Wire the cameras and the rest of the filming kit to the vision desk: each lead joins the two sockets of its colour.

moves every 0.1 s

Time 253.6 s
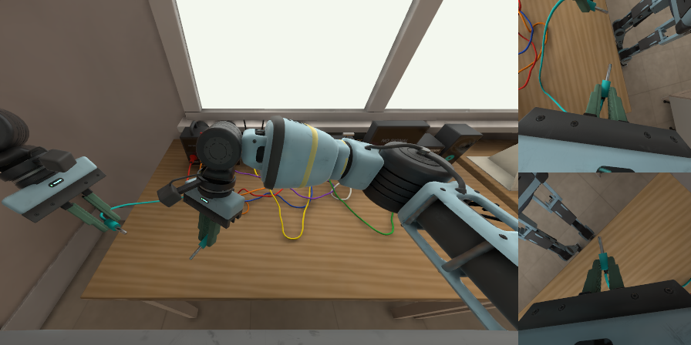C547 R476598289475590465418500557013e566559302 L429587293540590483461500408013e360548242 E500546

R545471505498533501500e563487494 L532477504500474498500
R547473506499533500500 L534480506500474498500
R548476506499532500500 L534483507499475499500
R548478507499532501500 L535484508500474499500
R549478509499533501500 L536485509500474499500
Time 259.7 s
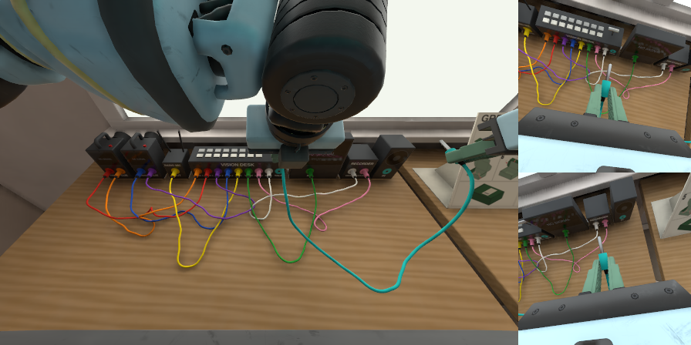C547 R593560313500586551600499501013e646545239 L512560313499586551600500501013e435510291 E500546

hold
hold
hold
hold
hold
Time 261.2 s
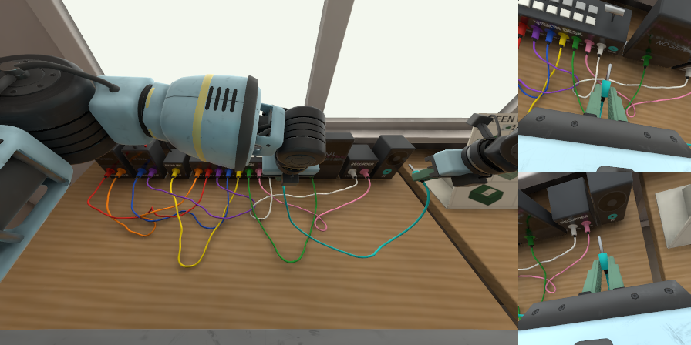C547 R609595332500589545600500501013e647551239 L518596332499589546600501501013e442531299 E500546

R520546527498500500500 L508547526497500500500e512531505
R518547528498500500500 L507547528497500500500e513533504
R516543530498501500500 L506542529e514530502
R510536526 L503535525499501499500e511524501
R504525522 L501524520
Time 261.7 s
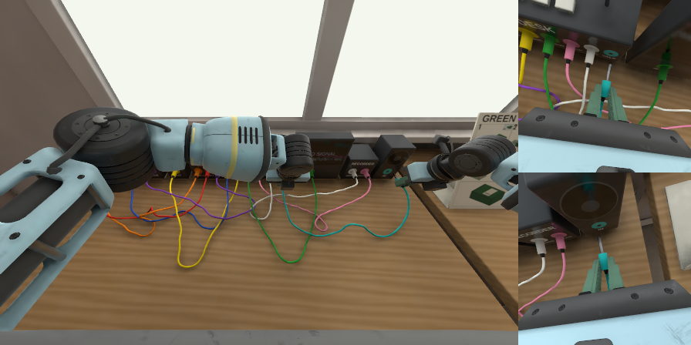C547 R617617346500591542600500501013e643557249 L520617346499591542600501500013e449546300 E500546

R501513514 L500513513500500500500
R500507507 L500507506
R500503503 L500502503
L500500501
hold
hold
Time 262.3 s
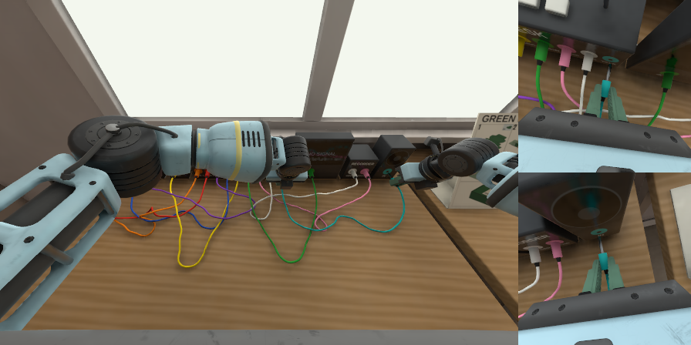C547 R617620349500591542600500501013e642559253 L521620349499591542600501500013e451549300 E500546

hold
R501500502498499501500
R502501505496499501500
R501501507497500500500
R500500507
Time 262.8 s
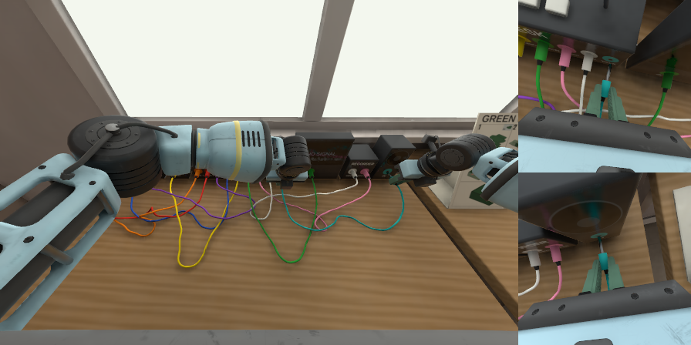C547 R617621351499592539600501501013e640559256 L521620349499591542600501500013e451549300 E500546

R500500507
R500500508
hold
R500502504
hold
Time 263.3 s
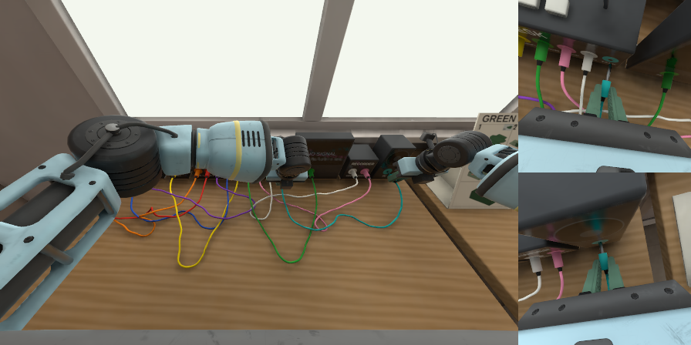C547 R617620353499592539600500501013e639560258 L521620349499591542600501500013e451549300 E500546

hold
R500501506
R500500512
R500500516
R500500518
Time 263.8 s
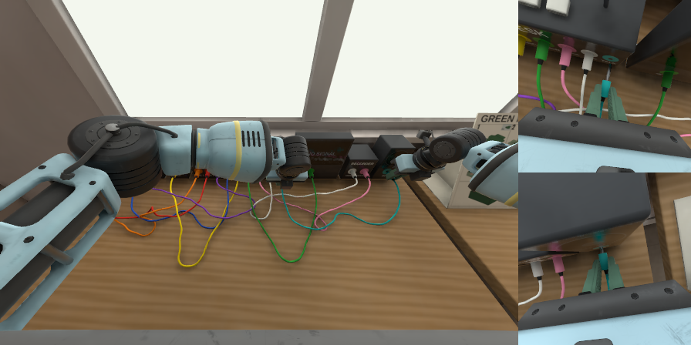C547 R617620357499593537600500501013e637560262 L521620349499590543600501500013e451549301 E500546

R500500520
R500499520
R500499515
R500499512
R500499509
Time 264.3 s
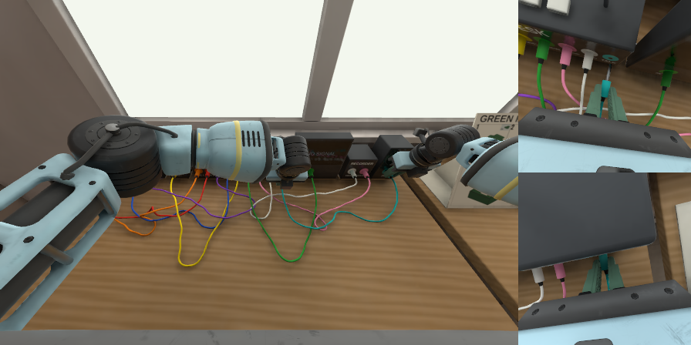C547 R617621360499593536600500501013e635561265 L521619349499590543600501500013e451549301 E500546

R500499505
hold
R499499505
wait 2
R499499503
R499499500502500500513
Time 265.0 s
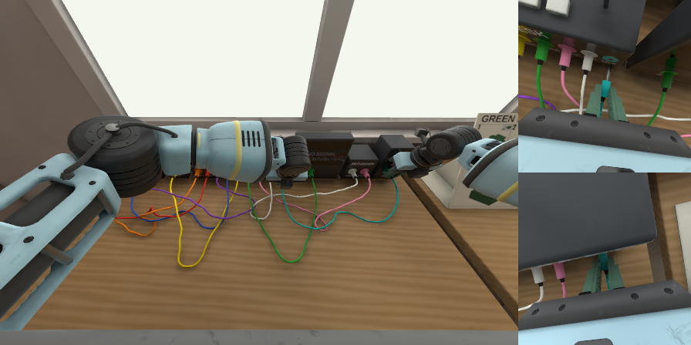C547 R617621359499593537600500501013e636561264 L520620349499591543600501500013e451549301 E500546

hold
R500499499
hold
R501499499
R500494498499500500500 L499500502
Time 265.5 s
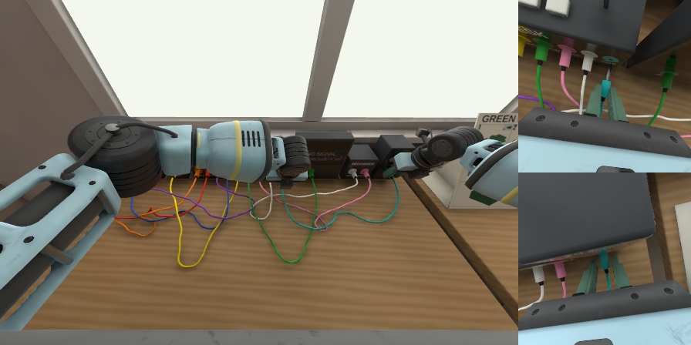C547 R617620358499592539600500501026e637561262 L521620349499591542600501500013e451549300 E500546

R500486494 L498501505499500499500
R500474483501500500500 L498501507
R500467471502500500500 L499500509
R501470460502500500500 L500499512
R500480454502500500500 L500500516
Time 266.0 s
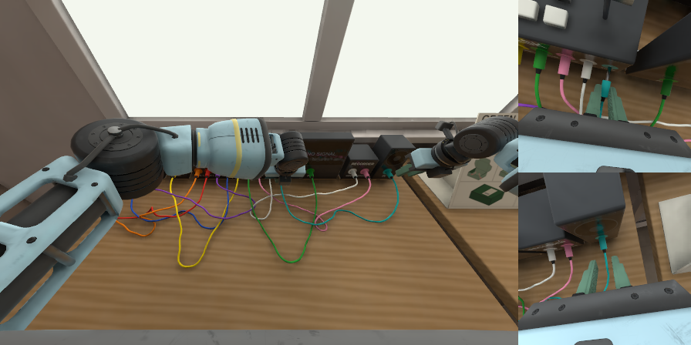C547 R617608349500592540600500501026e643556251 L520620352500591541600500500013e451550300 E500546

R500488460 L500500518
R500493470 L500500519
R500497482 L499500519501500500500
R500500492 L499500518
L499500515
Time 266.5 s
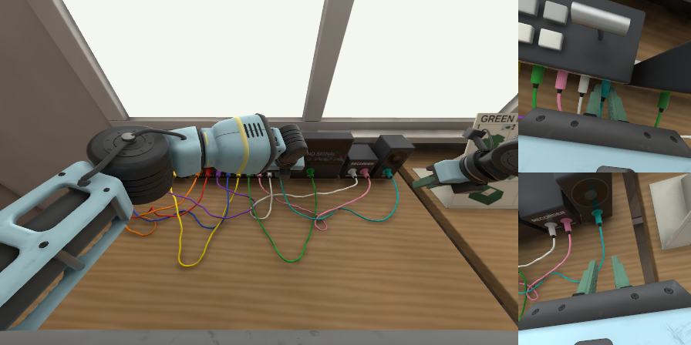C547 R618603333500591542600500501026e647553239 L520620359499592540600500501013e455553300 E500546

R500501501 L499500512
L499500508
L499500505
L499500504
hold
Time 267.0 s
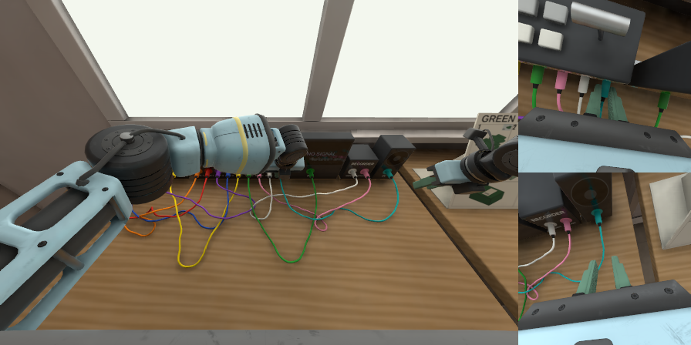C547 R618603332500591541600500501026e647553238 L520620358499592540600500501013e454552300 E500546

hold
L499500502e500495500
L499500499501500500513
hold
R500500500
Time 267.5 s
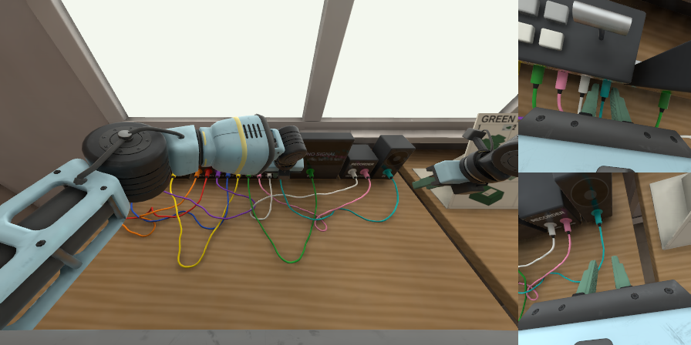C547 R618603332500591541600500501026e647553238 L520620358500591541600500500026e454551300 E500546

hold
L501498499
L501492497
L498484494499500500500
L485474489
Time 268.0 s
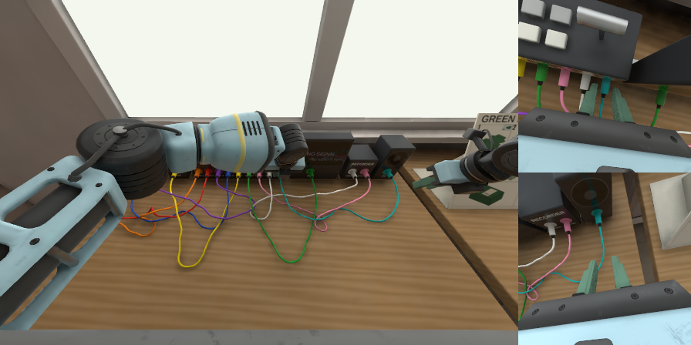C547 R618603332500591541600500501026e647553238 L520617357500591541600500500026e453549300 E500546

L470468484
L457473482e450475501
L448482482500500500500e444480497
L444489483e442486493
L443491484500500500500e441488488
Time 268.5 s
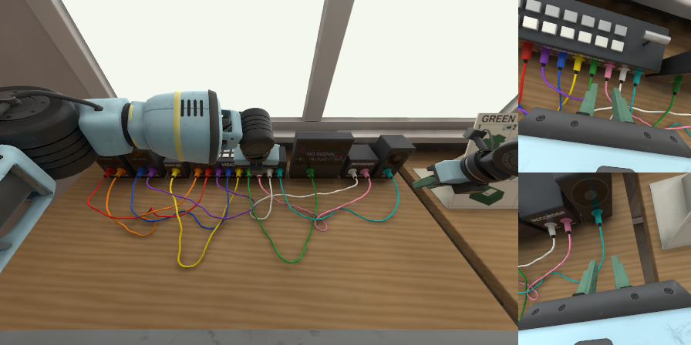C547 R618603332500591541600500501026e647553238 L497604347500591541600500500026e426538299 E500546

L443495484e443491484
L443494484
L443496484500500500500
L443498483
L443498484500500501500e450500469
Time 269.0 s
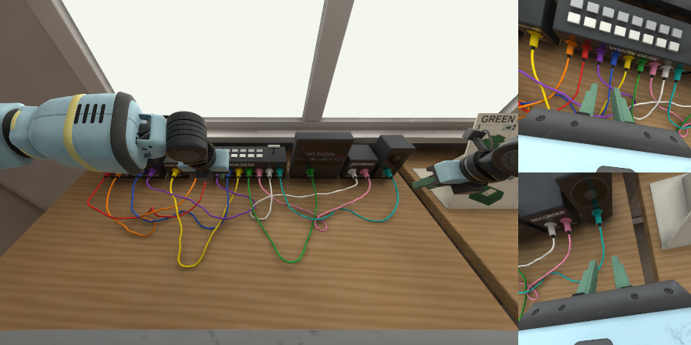C547 R618603332500591541600500501026e647553238 L467602338500591541600499500026e396536287 E500546

L443500484e453498465
L443501484
L444501484501500500500
L444503484
L446502485
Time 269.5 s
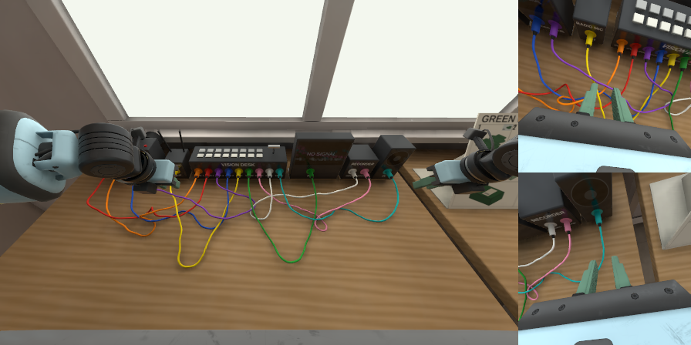C547 R618603332500591541600500501026e647553238 L436602329500591542600500500026e372539265 E500546

L455502487e474507460
L467502490e484504470
L480501495
L490500498
L496501499
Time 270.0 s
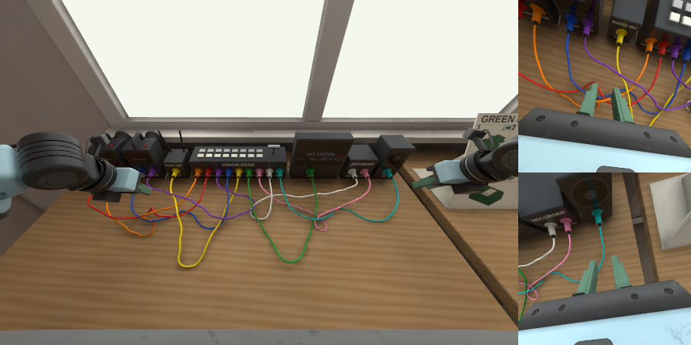C547 R618603332500591541600500501026e647553238 L421603325500591542600500500026e364542250 E500546

L499500500
hold
hold
L508500503500499500496
L519500507
L537499514
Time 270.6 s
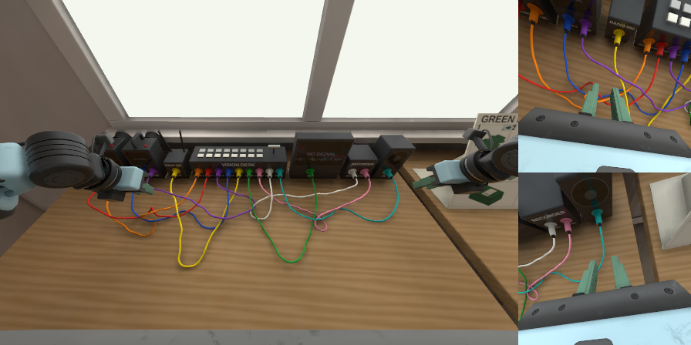C547 R618603332500591541600500501026e647553238 L424603326500591542600500501022e366541254 E500546

L552499519e531487549
L560499521
L561499522
L560501521
L560503521e552496541
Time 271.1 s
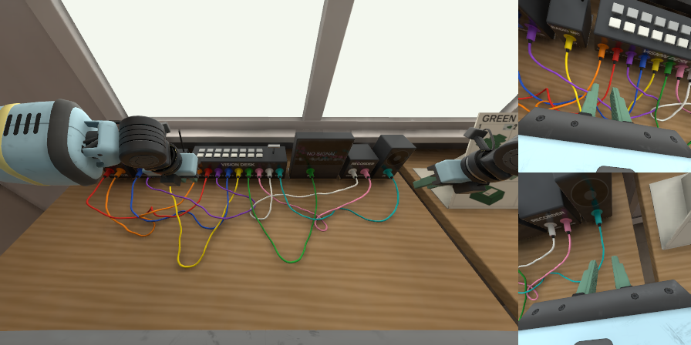C547 R618603332500591541600500501026e647552238 L451602336499591542600500501022e387537280 E500546

L560504521e554498536
L560505521e555502531
L559509521e557508527
L558509522e558509522
L556517522e557514517
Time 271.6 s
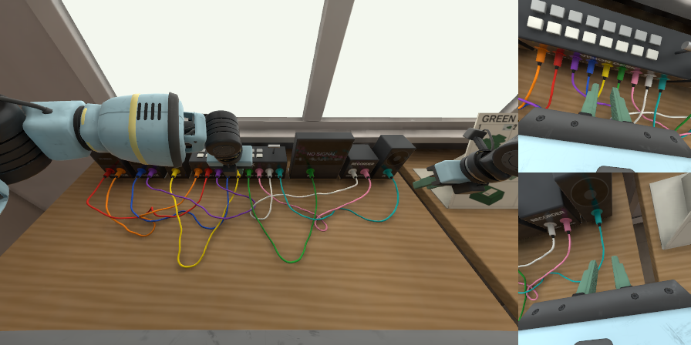C547 R618603332500591541600500501026e647553238 L486606349499591542600501501022e417539297 E500546

L550522522e554518512
L533528517
L514528512
L502521509
L499511506500500500478
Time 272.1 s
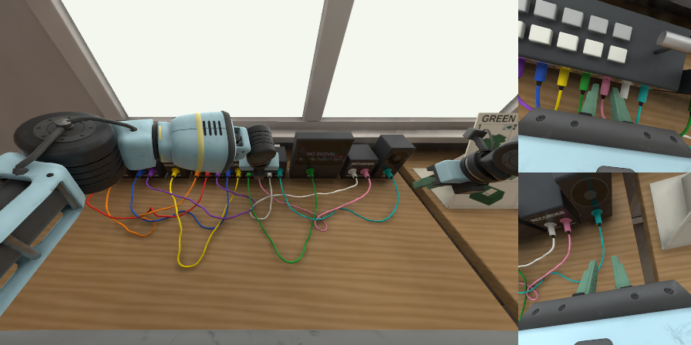C547 R618603332500591541600500501026e647553238 L502619357499591542600500501022e435548301 E500546

L499504503
hold
L499501501
hold
hold
L499501507
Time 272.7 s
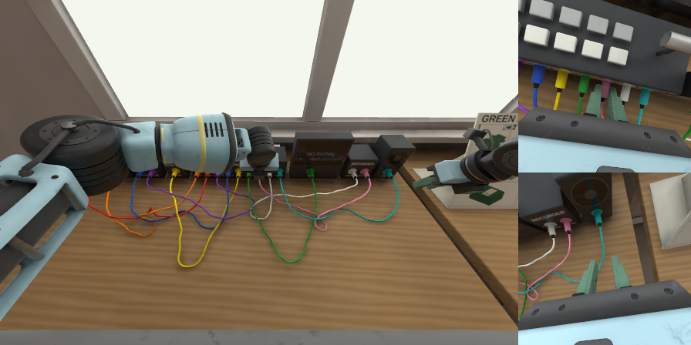C547 R618603332500591541600500501026e647553238 L502620358499591542600500501013e436549301 E500546

L500501513
L500502513
L499502512
L499502508
L499502505
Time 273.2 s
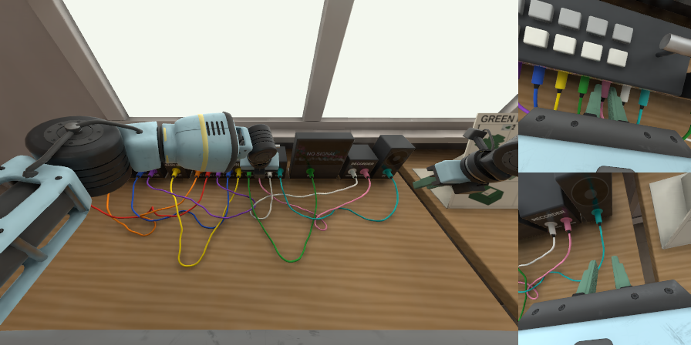C547 R618603332500591541600500501026e647553238 L502620359499591541600501501013e437550301 E500546

L499502504
hold
hold
L500502502
L500502500501501500513
hold
